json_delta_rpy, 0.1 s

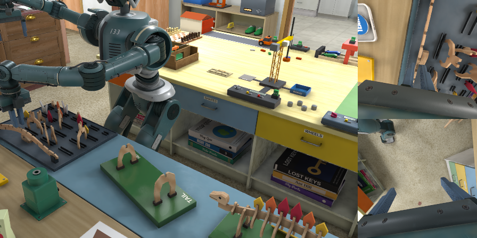R 367 -480 279, -1 0 -100, 100 2 -1, 110. L 569 59 100, 1 0 -100, -98 -21 -1, 15. Base. Camera 875 1272 745, -60 -64 -49, -74 67 3

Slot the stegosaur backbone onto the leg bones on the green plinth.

{"left": {"position": {"x": -0.4, "y": -0.4, "z": -5.4}}}
